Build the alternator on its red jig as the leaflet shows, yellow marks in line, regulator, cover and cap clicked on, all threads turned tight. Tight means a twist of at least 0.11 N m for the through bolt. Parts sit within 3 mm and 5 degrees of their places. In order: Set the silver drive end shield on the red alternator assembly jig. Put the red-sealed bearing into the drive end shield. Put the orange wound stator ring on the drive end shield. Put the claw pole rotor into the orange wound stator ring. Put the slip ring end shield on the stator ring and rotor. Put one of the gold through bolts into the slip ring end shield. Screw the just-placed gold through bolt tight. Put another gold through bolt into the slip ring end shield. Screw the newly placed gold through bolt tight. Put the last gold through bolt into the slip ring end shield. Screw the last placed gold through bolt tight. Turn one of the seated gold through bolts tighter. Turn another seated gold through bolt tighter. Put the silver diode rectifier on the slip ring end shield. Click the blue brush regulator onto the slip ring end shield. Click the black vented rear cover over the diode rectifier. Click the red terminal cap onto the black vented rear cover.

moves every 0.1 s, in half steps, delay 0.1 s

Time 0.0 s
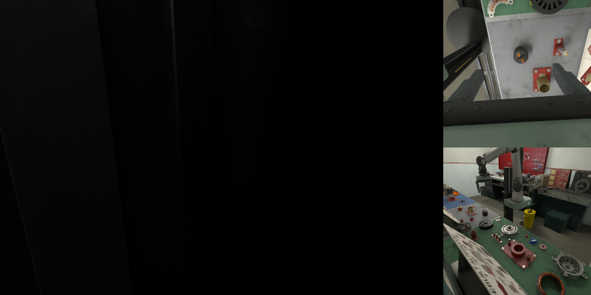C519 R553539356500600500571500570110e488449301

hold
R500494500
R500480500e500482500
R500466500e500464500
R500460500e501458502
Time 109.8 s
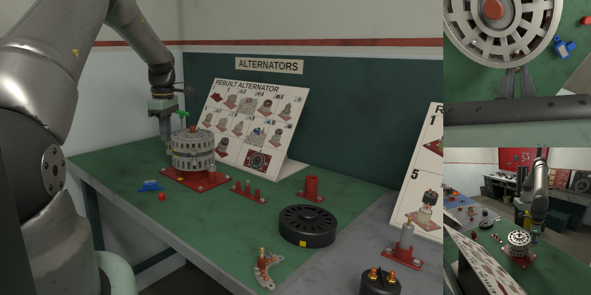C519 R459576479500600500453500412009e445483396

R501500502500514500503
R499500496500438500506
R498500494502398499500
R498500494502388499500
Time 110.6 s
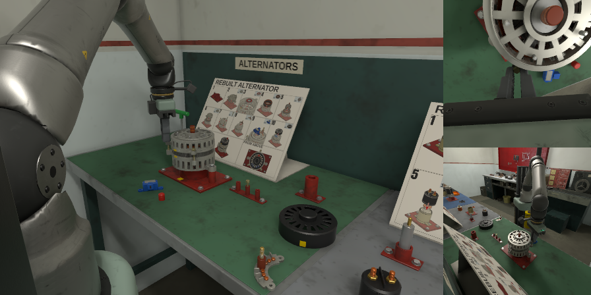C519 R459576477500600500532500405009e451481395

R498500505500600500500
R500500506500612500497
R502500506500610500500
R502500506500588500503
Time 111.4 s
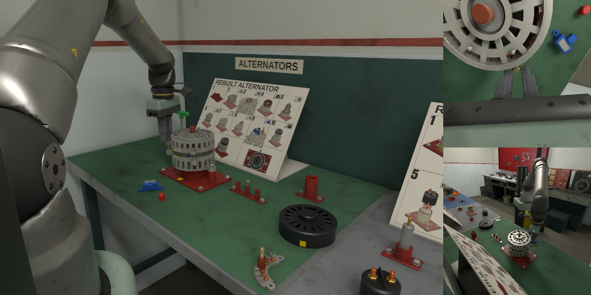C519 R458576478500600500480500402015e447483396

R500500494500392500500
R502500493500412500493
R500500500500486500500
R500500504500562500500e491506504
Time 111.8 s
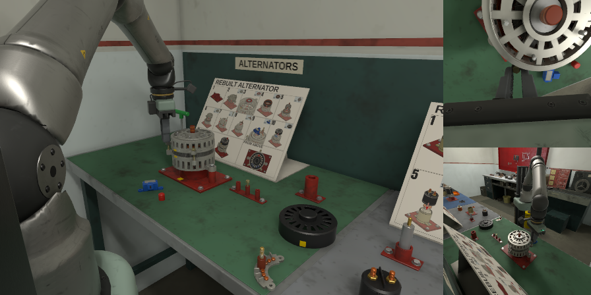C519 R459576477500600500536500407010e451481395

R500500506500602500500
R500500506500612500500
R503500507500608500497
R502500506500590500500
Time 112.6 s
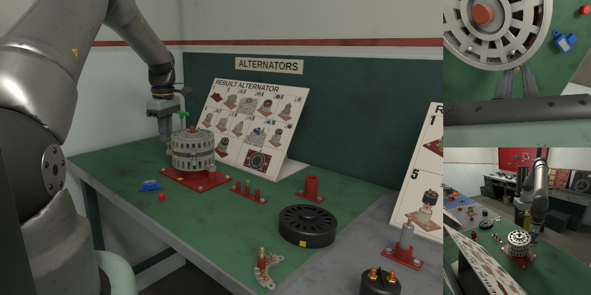C519 R459576478500600500469500405015e446483396

R500500494500392500500
R500498494500412500493
R500498500500486500500
R500500504500562500500
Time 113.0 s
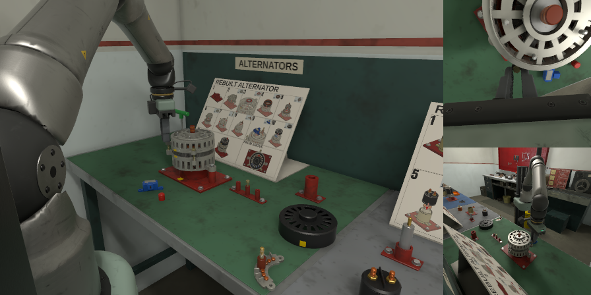C519 R458576477500600500536500407010e451481395

R500500506500600500500
R501500508500612500500
R503500507500610500497
R502500506499590498500
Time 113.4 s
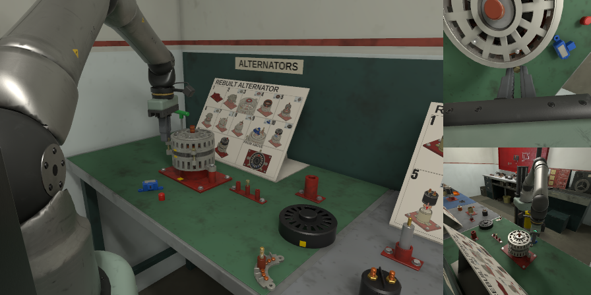C519 R458576479500600500462500407009e446483396

R501500502499514498503
R499500496502436499506e522488496
R500500494500398500500
R500498494500388500500
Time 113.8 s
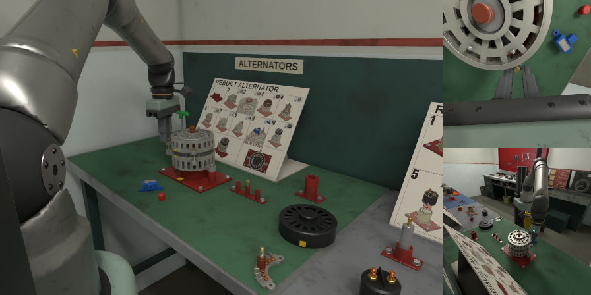C519 R459576478500600500469500405015e446483396

R499502492500392500500
R502500493500412500493
R500500500500486500500
R499500503498562501500
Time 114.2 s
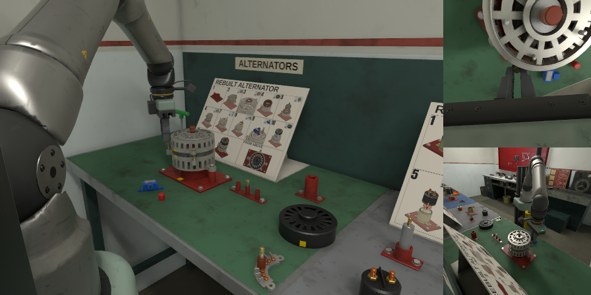C519 R459576477501600500531500405009e451481395

R498500505500600500500
R500500506500610500497
R500500506500600500500
R502500506502580499500
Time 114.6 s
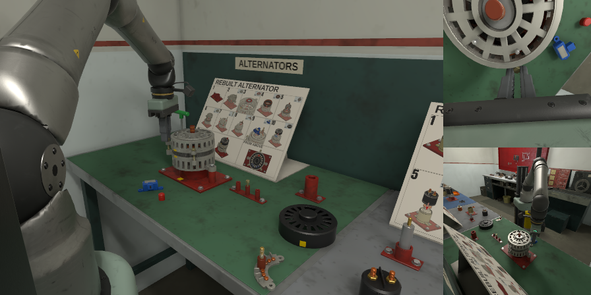C519 R459576479500600499456499410009e445483396

R501500504502546499500
hold
hold
R498500501500466500503
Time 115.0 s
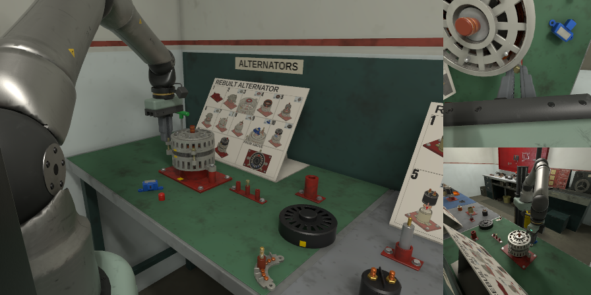C519 R459576479500600500439500421009e444484396

R497500497500430500506
R498500494500406500500
R500500494500392500500
R502500493500392500500
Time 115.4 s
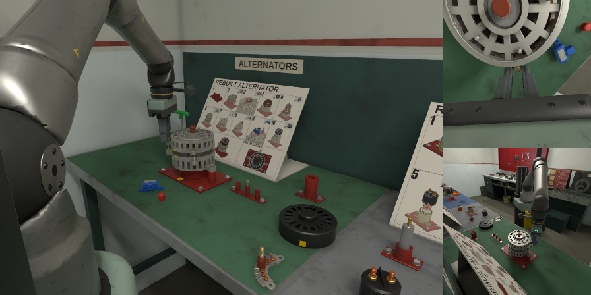C519 R458576478500600500491500400015e447483396

R502500493500412500493
R500500500500486500500
R500500504498562501500
R500500506500602500500
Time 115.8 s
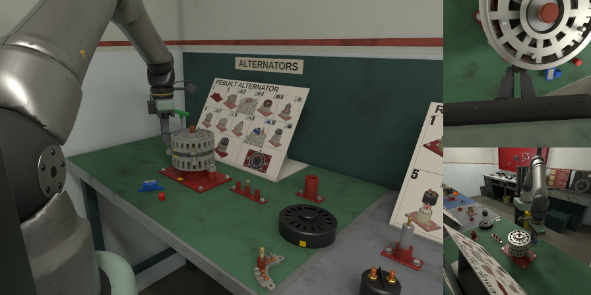C519 R458576477500600500524500403009e450481395

R500500506500612500497
R503500507500608500500
R502500506502590499503e486506503
R501500502502516499500
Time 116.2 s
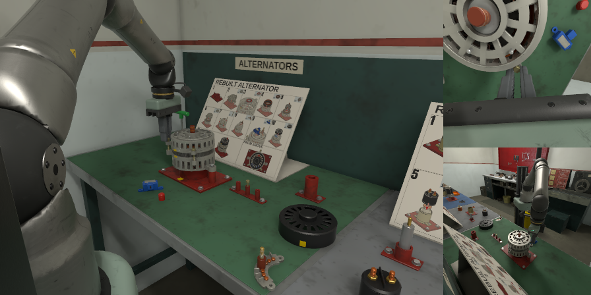C519 R459576479500600500440500420009e444484396

R499500496500436500506
R498500494500398500500
R500500494500388500500
R500500494500392500500
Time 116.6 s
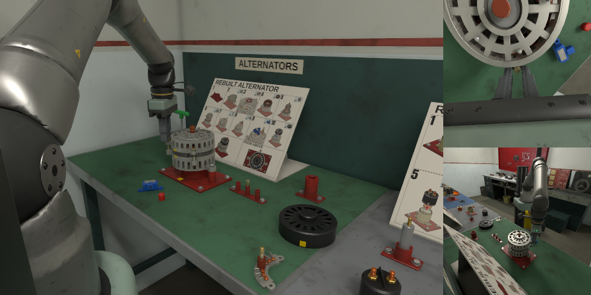C519 R458576478500600500491500400015e447482396

R500500494500412500493
R499500498500486500500
R500500504500562500500
R500500506500600500500
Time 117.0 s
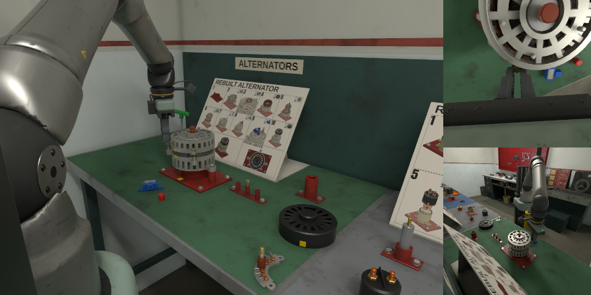C519 R458576478500600500515500401009e449481395

R500500506500612500497
R503500507500610500500
R502500506500590500503
R501500502500514500500
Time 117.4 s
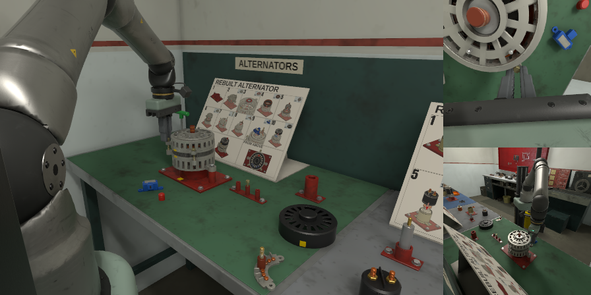C519 R459576479500600500446500416009e445484396

R499500496500436500506
R498500494502398499500
R500500494500388500500
R500500494500392500500
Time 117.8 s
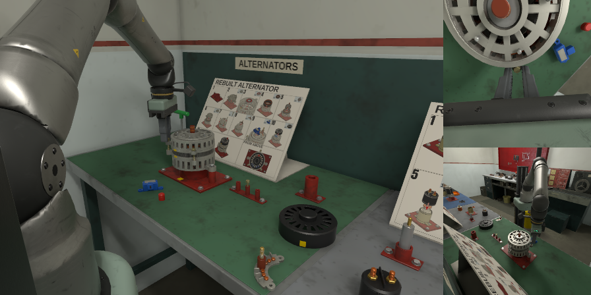C519 R458576478500600500502500400015e448482395

R502500495500412500493
R499498498500486500500
R499500503500562500500
R498500505500600500500e481508505
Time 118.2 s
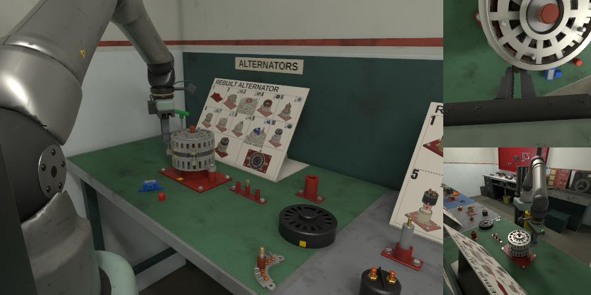C519 R459576477500600500524500403010e450481395

R500500506500612500497
R501500508500610500497
R502500506500588500500
R501500502500514500500
